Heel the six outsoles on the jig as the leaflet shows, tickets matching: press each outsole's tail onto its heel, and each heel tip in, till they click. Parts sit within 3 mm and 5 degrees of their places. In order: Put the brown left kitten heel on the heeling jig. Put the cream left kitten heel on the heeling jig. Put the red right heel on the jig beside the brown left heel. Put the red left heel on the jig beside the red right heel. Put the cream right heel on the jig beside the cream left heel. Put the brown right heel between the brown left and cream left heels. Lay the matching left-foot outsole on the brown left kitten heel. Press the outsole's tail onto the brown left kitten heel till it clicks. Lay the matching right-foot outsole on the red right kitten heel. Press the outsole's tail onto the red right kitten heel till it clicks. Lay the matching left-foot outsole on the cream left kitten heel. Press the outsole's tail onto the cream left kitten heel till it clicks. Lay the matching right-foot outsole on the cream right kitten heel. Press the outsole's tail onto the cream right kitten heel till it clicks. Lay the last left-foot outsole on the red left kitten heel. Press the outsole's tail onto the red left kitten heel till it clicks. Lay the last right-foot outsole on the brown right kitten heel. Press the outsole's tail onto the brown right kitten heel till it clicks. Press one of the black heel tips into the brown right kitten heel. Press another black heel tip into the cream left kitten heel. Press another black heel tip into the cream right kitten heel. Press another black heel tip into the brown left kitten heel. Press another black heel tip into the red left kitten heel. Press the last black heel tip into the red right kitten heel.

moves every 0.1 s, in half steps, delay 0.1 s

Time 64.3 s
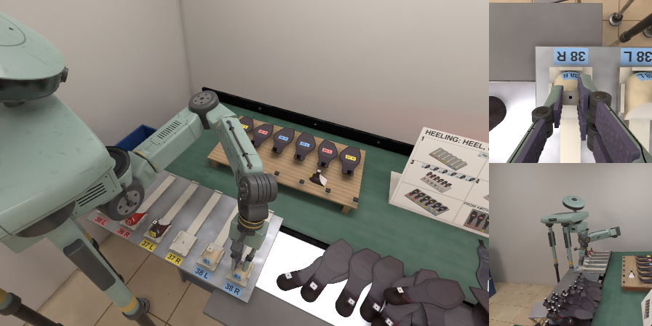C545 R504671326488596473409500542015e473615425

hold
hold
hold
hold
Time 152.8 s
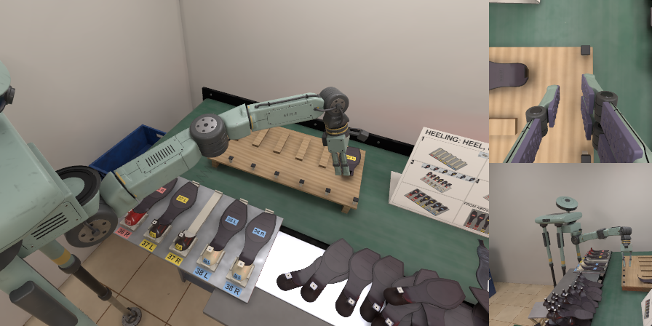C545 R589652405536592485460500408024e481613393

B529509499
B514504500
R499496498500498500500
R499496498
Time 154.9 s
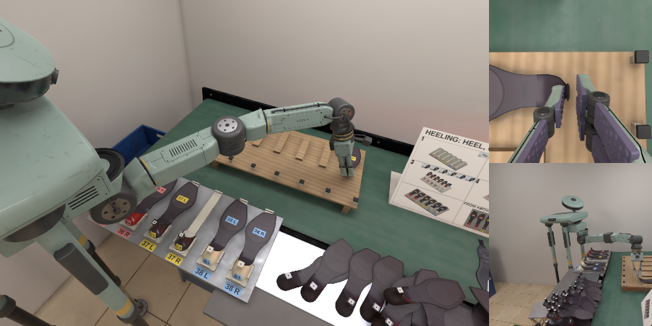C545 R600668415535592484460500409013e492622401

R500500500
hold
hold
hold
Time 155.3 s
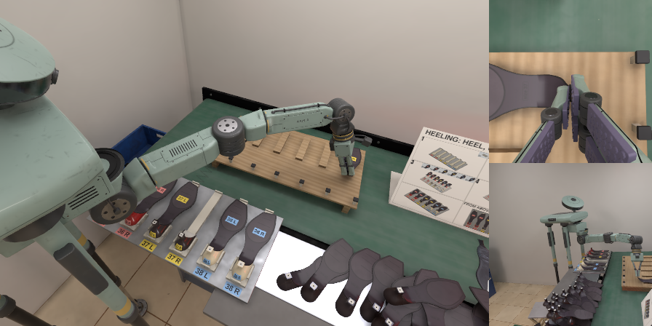C545 R600669415535592484460500409001e492622401

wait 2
R499500498
hold
R500498500
hold
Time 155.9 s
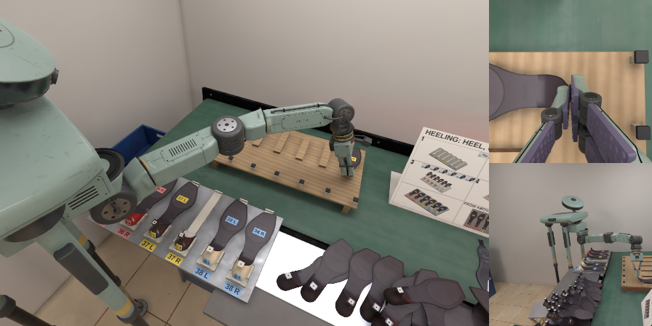C545 R600669414535592484460500409001e491622402

R500496500
R490484506501500498500
R476472512
R448474524e439470569
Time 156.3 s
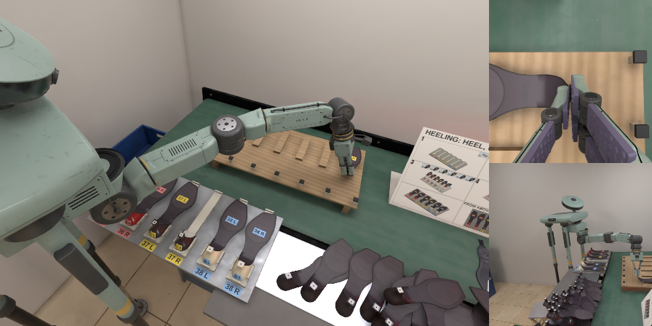C545 R600667415536592484460500409001e490621404

R425484532500498500500e413474587
R411494539e405482587
R411496539e409488571
R412500537e413490558
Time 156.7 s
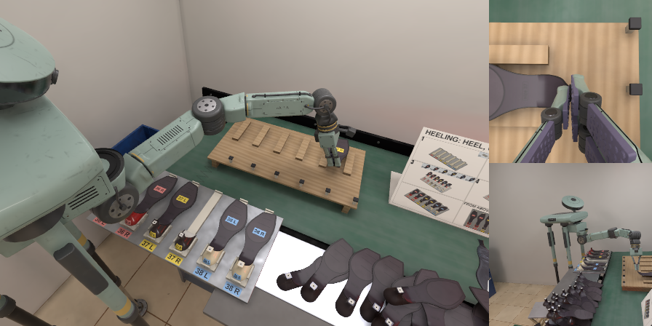C545 R585663421537592486461501408001e473616421

R409502538e412492552
R414504538e417496542
R416508536e418500537
R440518526e442506524
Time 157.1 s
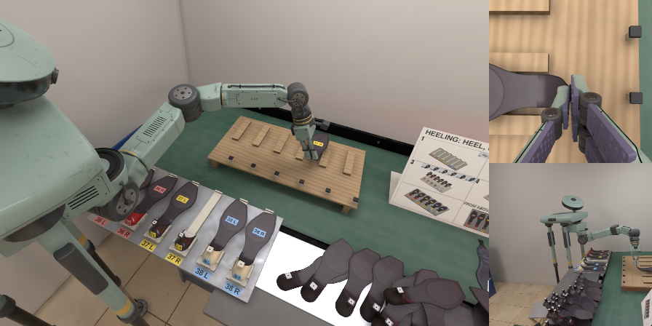C545 R566663430537592486461501408001e453614433

R465524516
R486520507
R498512501
R500506500
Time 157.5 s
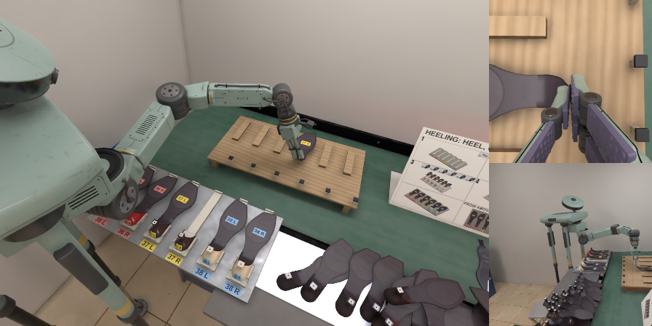C545 R556667433536592485460500408001e444616436

R500504500
hold
hold
R500500500
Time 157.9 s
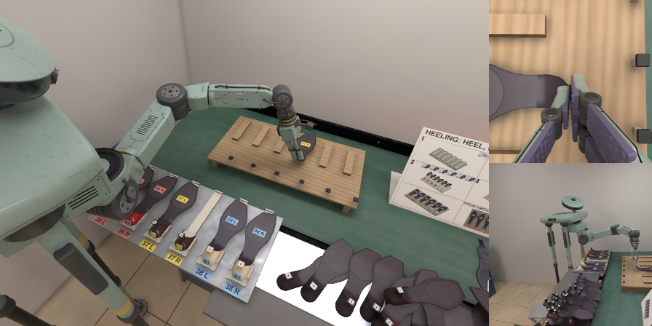C545 R556668433536592485461500408001e444616437

hold
R500500500500500500514
hold
hold
hold
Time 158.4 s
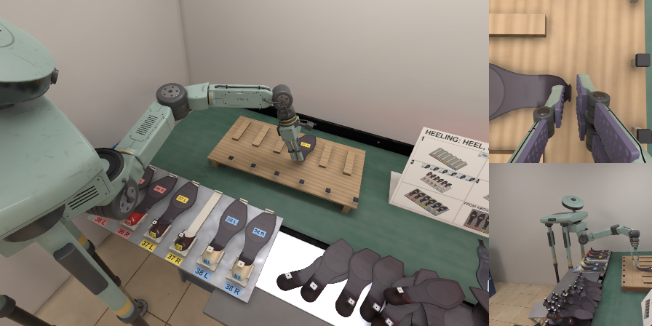C545 R556668433536592485461500408017e444616437

R500496500500500500540
R500472500500500500540
R500448500500504500539
R503454505503522505500
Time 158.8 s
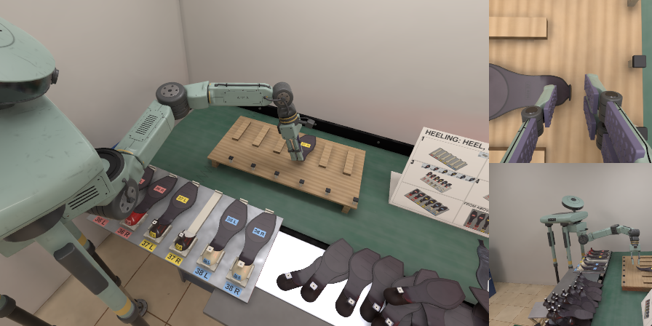C545 R557664433536592485460500408034e444615436

R506478510506540510500
R509494513507554512500e565500473
R509500515511562513500
R510500517513566512500
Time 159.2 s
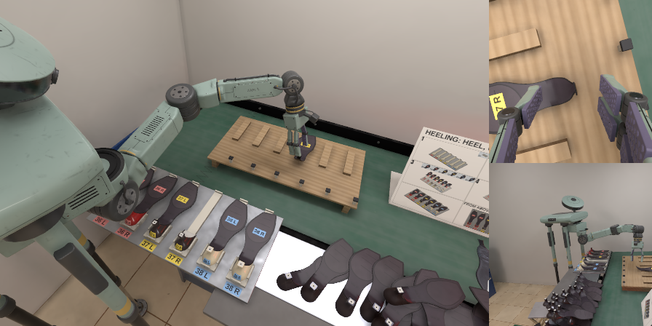C545 R557660435526594479437500422062e453614433

R510502517514564510500
R510502517516564508500
R508502517517564506500
R510502517517564505500
